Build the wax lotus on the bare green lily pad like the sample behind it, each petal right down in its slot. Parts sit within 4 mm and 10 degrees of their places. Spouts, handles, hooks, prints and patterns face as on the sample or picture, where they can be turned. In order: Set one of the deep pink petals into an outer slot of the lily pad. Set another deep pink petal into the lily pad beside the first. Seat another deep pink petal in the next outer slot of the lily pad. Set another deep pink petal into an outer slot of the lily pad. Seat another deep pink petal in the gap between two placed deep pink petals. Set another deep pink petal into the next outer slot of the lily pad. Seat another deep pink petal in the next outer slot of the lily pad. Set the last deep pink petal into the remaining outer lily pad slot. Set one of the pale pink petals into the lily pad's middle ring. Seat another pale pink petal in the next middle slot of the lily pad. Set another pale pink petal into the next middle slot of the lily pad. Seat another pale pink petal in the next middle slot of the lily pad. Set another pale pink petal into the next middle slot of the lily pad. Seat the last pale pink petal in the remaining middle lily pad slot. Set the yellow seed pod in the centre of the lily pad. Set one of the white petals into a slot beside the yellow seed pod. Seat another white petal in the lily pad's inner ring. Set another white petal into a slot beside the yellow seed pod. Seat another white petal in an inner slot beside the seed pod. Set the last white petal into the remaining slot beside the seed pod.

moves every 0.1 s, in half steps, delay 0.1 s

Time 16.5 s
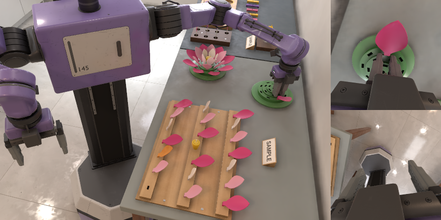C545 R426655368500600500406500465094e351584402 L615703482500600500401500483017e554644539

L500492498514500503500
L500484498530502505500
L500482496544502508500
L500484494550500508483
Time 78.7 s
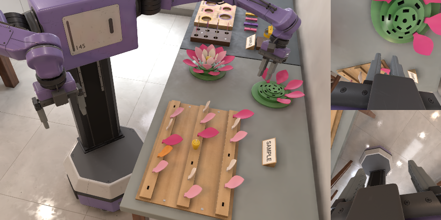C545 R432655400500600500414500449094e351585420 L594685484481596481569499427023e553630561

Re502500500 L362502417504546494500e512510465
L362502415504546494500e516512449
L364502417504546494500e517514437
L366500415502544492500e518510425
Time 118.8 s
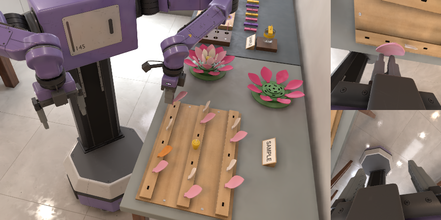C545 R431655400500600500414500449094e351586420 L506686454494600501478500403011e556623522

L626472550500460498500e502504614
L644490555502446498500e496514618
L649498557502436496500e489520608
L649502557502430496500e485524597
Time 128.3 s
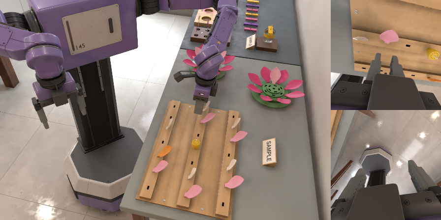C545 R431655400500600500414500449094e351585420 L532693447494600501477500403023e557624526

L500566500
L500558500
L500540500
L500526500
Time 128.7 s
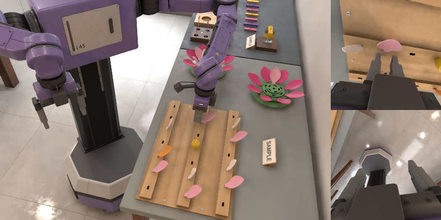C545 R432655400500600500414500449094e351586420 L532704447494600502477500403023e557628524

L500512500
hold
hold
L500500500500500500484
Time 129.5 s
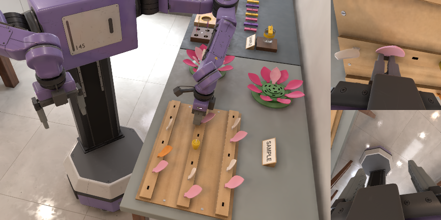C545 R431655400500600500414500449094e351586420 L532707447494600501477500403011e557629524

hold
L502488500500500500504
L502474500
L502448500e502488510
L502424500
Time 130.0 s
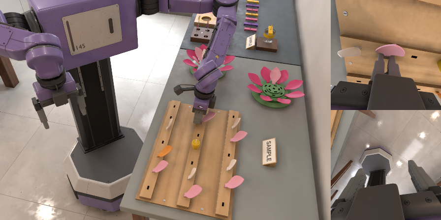C545 R432655400500600500414500449094e351586420 L532705447494600501477500403011e557629524

L502398502500502500500
L510386506500508500500
L535396524500532500500
L564420541502558498500e502488550
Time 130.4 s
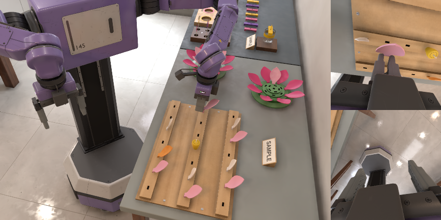C545 R432655400500600500414500449094e351585420 L533688447494600501474499403011e557623527

L582450552502588498500e501506556
L585474554500606498500e501518556
L584490552500618498500e499520554
L582496550500622498500
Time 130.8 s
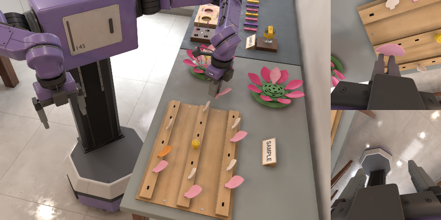C545 R432655400500600500414500449094e351586420 L546679456496600503429499429011e557623536

L580500550500622498500
L580500550498622498500
L578500548498622498500
L578500548498624500500
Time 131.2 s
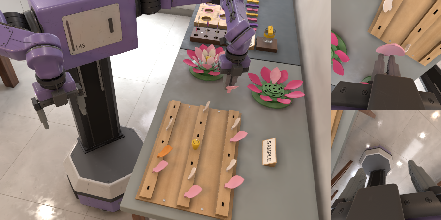C545 R432655400500600500414500449094e351585420 L560678464499600504400500495011e557625545

L578500548498624500500
L578500548498624500500
L578500548498622500500
L576500548498622500500
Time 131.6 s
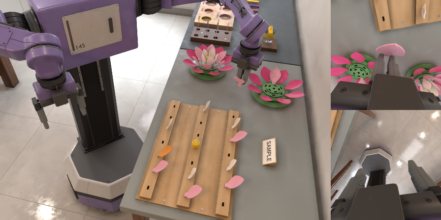C545 R432655400500600500414500449094e351585420 L574679473501600502423500564011e555627553

L576500548500622500500
L576500546500624500500
L576500546500624500500
L578500548500624502500
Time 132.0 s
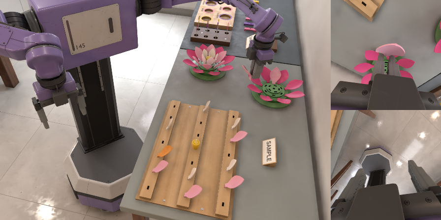C545 R432655400500600500414500449094e351585420 L587679481501600500486500599011e554627557

L583504554500620502500
L589512556500612500500e502508500
L583532554500586500500e504510496
L570552545500558500500e502512494
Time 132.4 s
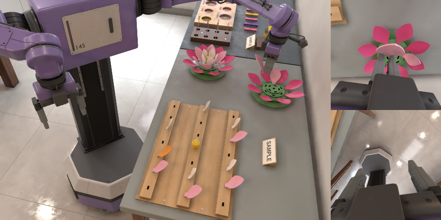C545 R432655400500600500414500449094e351585420 L602680490500600500553500585011e553628559

L545576528500530500500e502512492
L521592513e500514492
L504584502500504498500e500512494
L498562498e498508496
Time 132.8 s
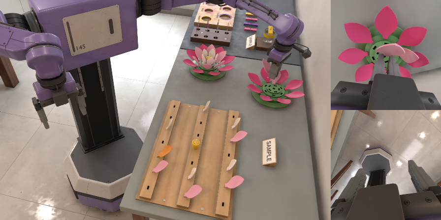C545 R432655400500600500414500449094e351586420 L610693495499600500568501573011e554630557

L498532498e498504498
Le498504500
hold
L500500500
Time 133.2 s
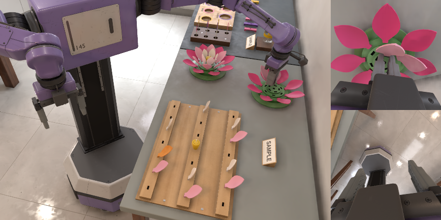C545 R432655400500600500414500449094e351585420 L610699495500600500568500573011e554631556

hold
L500500500
L498506500
L498512500
L500516500
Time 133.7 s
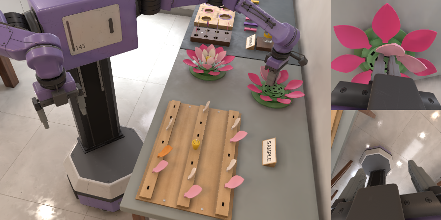C545 R432655400500600500414500449094e351586420 L609700495500600500568500573011e554631556

L500516500
L500516500
L500516500
L500512500
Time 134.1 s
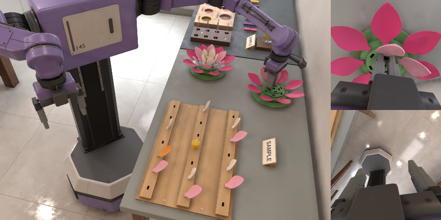C545 R432655400500600500414500449094e351586420 L609702495500600500568500573011e554632556

hold
hold
L500504500
hold
L500500500
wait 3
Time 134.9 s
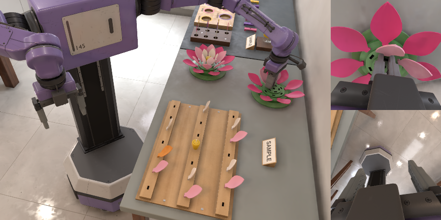C545 R432655400500600500414500449094e351586420 L609703495500600500568500573011e554632556

L500500500500500500510
L500500500500500500506
hold
L500494500494500494500
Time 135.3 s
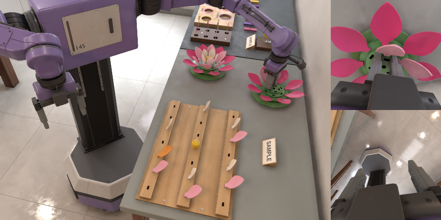C545 R432655400500600500414500449094e351586420 L610703495500600500568500573018e554632556

L500484500487500485500
L498478502477500475500
L498478502471500471500
L498486502477500477500
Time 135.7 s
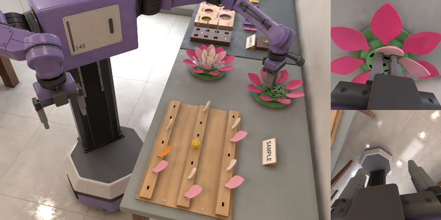C545 R432655400500600500414500449094e351586420 L610701495507600494568500573017e552631561

L498492500487500487500
hold
L500500498498500500483
L500500500500500500500
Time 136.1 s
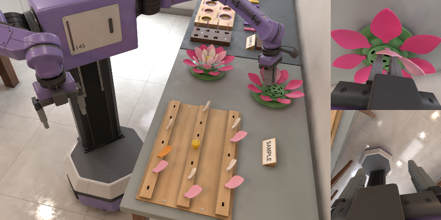C545 R432655400500600500414500449094e351586420 L609699495518597484568500573017e549630569

hold
hold
L500500500
L502506500
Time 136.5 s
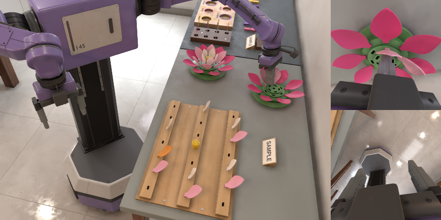C545 R432655400500600500414500449094e351586420 L609699495518597484568500573000e549630569

L502514500
L500520502
L500520502
L500520502
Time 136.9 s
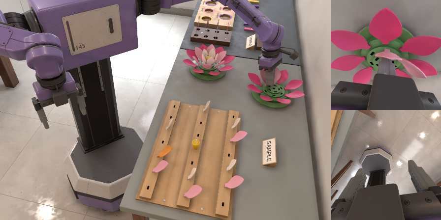C545 R431655400500600500414500449094e351586420 L609701495518597483568500573000e549630569

L500520502
L500516502
L500512502
hold
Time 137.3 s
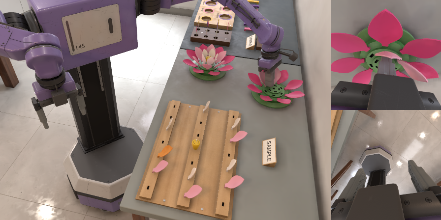C545 R431655400500600500414500449094e351586420 L609703495518597483568500573000e549630568

hold
L500498502
L500482502
L500448502
L498414500
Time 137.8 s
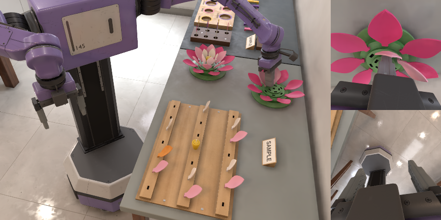C545 R432655400500600500414500449094e351586420 L609702495518597484568500573000e549630568

L492402492500496500500
L485414481500488500523
L470440457502466502500
L455464436502440504500
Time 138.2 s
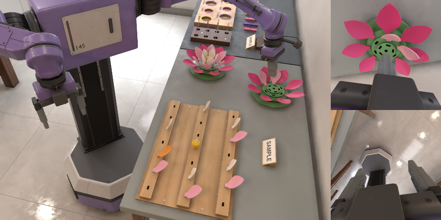C545 R431655400500600500414500449094e351586420 L608687494518597484567500575005e548629570

L446480425502412504500
L445492429502396504500
L449496435502386506500
L449500437500382506500
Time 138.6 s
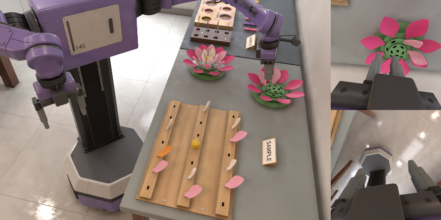C545 R432655400500600500414500449094e351586420 L600682483521598494528500596023e552629562

L451500438500382506500e526500415
L449502437498382506500e520500415
L447500435498382506500e514500417
L447500435496382504500e508496420
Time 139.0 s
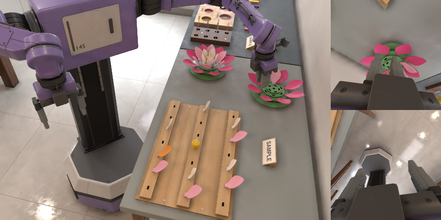C545 R432655400500600500414500449094e351586420 L591682472517598507459500591023e556629548

L447500435496382504500
L447502435496382504500
L447500433494382502500
L447500431494382502500e497488442
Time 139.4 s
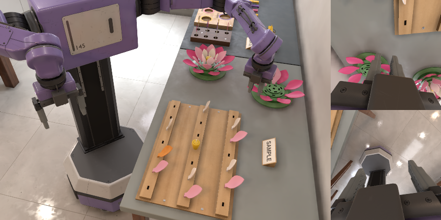C545 R432655400500600500414500449094e351585420 L582682461507599514410500543023e558627534

L447498431494382500500
L447500431494382500500
L449500429494382498500
L449500429494382498500e492488454
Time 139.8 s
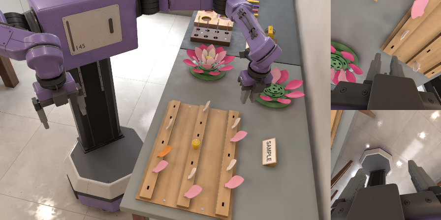C545 R432655400500600500414500449094e351586420 L573683449497599512404500473023e557625524

L450504425494384496500
L446508423494388496500
L446522423496404496500
L449532427498424498500e483504445
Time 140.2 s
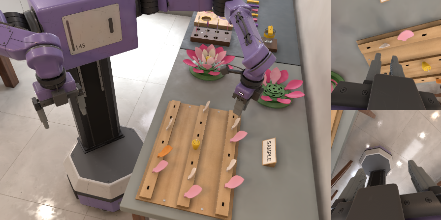C545 R432655400500600500414500449094e351585420 L564683436493600505444501417023e555622516

L463538446498454498500e486514457
L477536469e491514472
L493524488498492500500e496508490
L498512498
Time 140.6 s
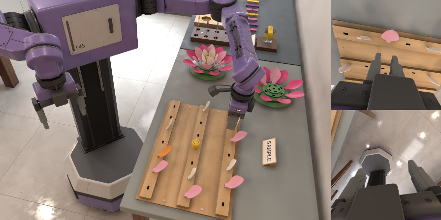C545 R431655400500600500414500449094e351586420 L556689425494600502476501403023e552623507

hold
hold
hold
L500516500
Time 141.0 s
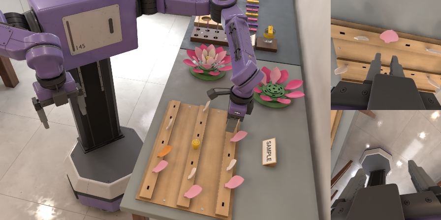C545 R432655400500600500414500449094e351586420 L556691425493600501477500403023e552623507

L500534500
L500556502
L500564500
L500564500e498530492
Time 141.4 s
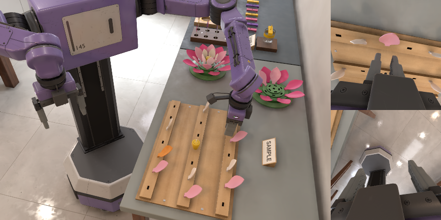C545 R432655400500600500414500449094e351586420 L556697425493600502477500403023e552625506

L500556500e498528492
Re500502500 L500542500e498524496
L500526500
hold
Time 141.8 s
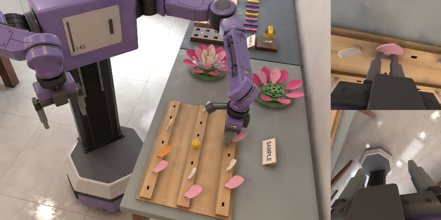C545 R432655400500600500414500449094e351586420 L556706425493600502477500403023e551630505

hold
L498500500
L498500500500500500484
hold
hold
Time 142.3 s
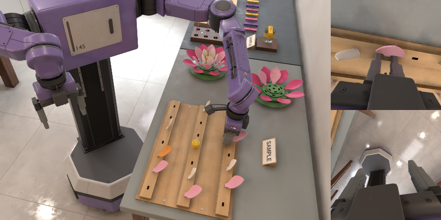C545 R432655400500600500414500449094e351586420 L556707425493600501477500403015e551631505

hold
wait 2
L502490500500500500504
L502476500
L502452500
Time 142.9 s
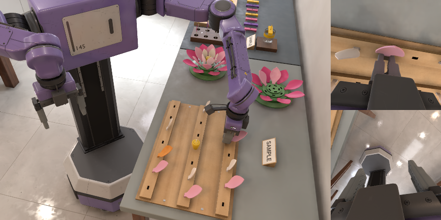C545 R432655400500600500414500449094e351586420 L556707425493600502477500403011e551630505

L500432500
L500406502e503460512
L504390506500504498500e503456514
L521394527500520498500e509462530
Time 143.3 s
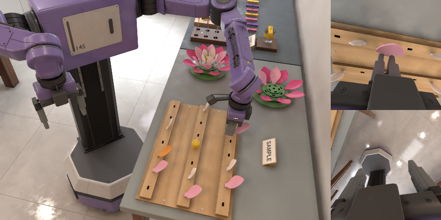C545 R432655400500600500414500449094e351586420 L556694425494600501477500403011e552625507

L540414552500540498500e516478549
L558444575500570500500
L570468587500592500500
L574488592500608498500
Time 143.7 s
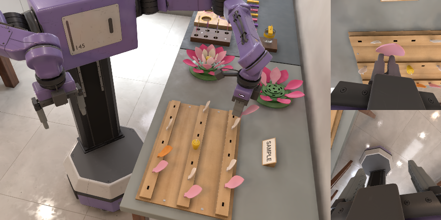C545 R431655400500600500414500449094e351585420 L563680434495600502451499413011e554620514

L572494590500614496500e515522571
L570498585498616496500e511528573
L570500585498616498500
L570502587498616500500
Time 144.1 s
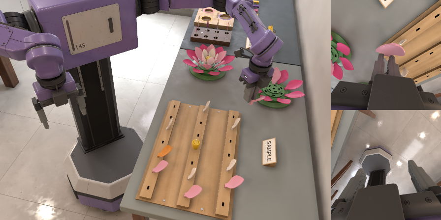C545 R431655400500600500414500449094e351585419 L576678449499600503407500463011e557624528

L570500587498616500500
L568500587498616500500
L568500585498616500500
L568500585498618500500
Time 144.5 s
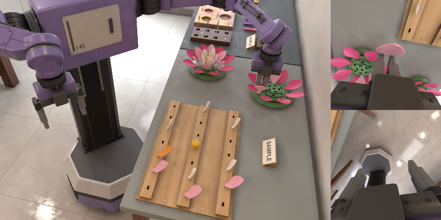C545 R432655400500600500414500449094e351586420 L588679465500600502405500532011e557626540

L570500585498616500500
L572506590498610500500
L572516592498598500500
L562536579500572500500
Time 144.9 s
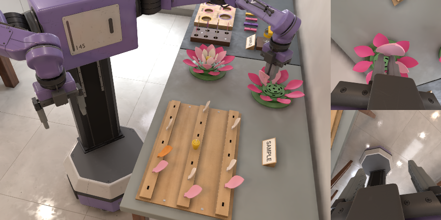C545 R432655400500600500414500449094e351586420 L600679480501600500447500585011e556627550

L547556560500544500500
L526578533500520500500
L511590515e498520500
L502578502e498518496
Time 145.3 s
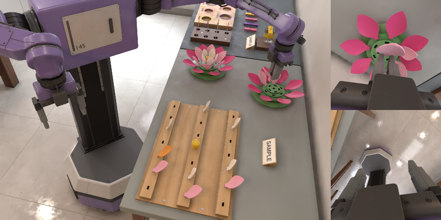C545 R432655400500600500414500449094e351586420 L608689490500600500471500596011e555629554

L500556500e500516496
L500528500
L500512500500500500500
hold
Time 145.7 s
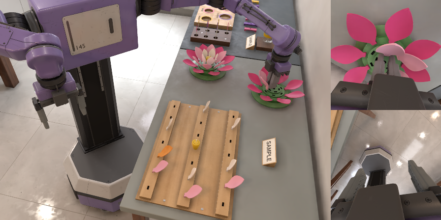C545 R432655400500600500414500449094e351586420 L608699490500600500471500596011e555632554

hold
hold
L498506500
L496512500
L496516500
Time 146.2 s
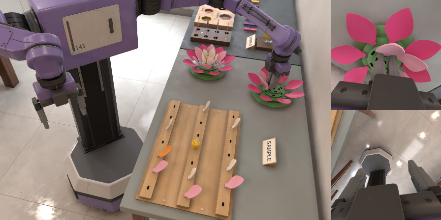C545 R432655400500600500414500449094e351586420 L609699490500600500471500596011e555632553

L498516498
L500516498
L500516500
L500512500
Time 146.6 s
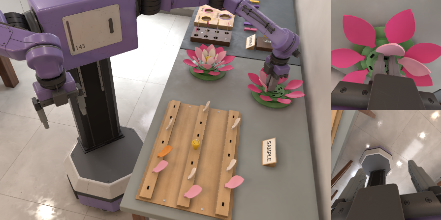C545 R432655400500600500414500449094e351586420 L608702490500600500471500596011e555632553

hold
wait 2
L500500500
hold
hold
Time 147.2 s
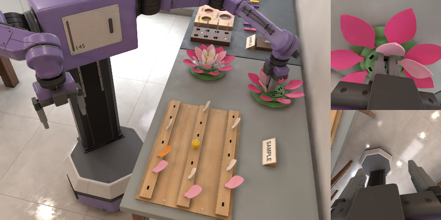C545 R431655400500600500414500449094e351586420 L608703490500600500471500596011e555633553

hold
L500500500500500500510
L500500500500500500506
hold
hold
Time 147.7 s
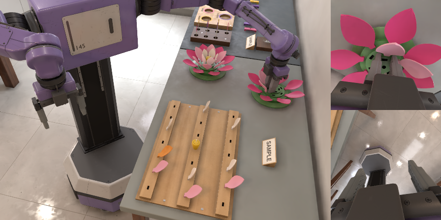C545 R432655400500600500414500449094e351586420 L608703490500600500471500596017e555633553

hold
L500492498502500492500
L500484498505500480500
L498478500510500468500
L498480502512500461500
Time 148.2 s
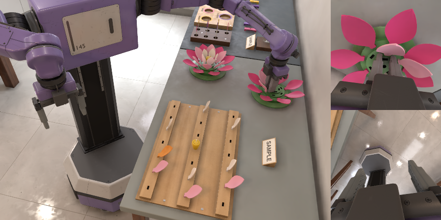C545 R432655400500600500414500449094e351586420 L608702489504600501471500596017e555632554

L498486500510500468500
hold
hold
L500502500500500500483
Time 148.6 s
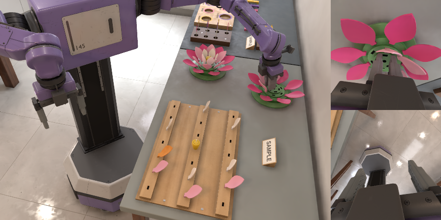C545 R431655400500600500414500449094e351586420 L608699490523597507471500596017e554631557

L500500500500500500500
hold
hold
L500500500
